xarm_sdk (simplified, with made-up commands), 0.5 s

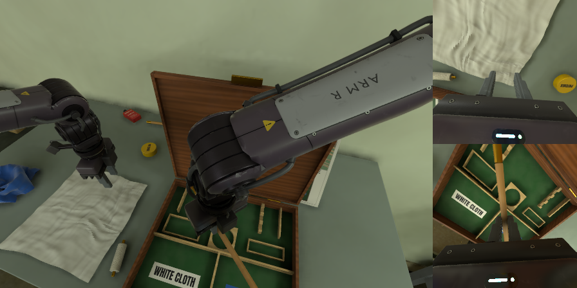R 322 0 167, 3 -1 -100, 52 -85 2, 11. L 494 324 102, 0 0 -100, 100 0 0, 36. Base. Head 0 46. Camera 136 2 621, 70 0 -72, 0 -100 0
right.set_servo_cartesian([322.4, -0.1, 167.1, 178.8, -1.0, 31.2])
right.set_gripper_position(85)
left.set_servo_cartesian([494.0, 324.2, 101.9, -179.9, -0.1, 89.9])
left.set_gripper_position(278)
base.move(0.0, 0.0, 0.0)
head.move(0.1, 45.8)

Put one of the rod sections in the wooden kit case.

right.set_servo_cartesian([368.2, -3.5, 136.9, 169.8, -5.0, 48.3])
right.set_gripper_position(61)
left.set_servo_cartesian([494.1, 324.3, 101.8, -179.9, -0.1, 89.9])
base.move(0.1, 0.2, 0.0)
head.move(-0.1, 45.7)
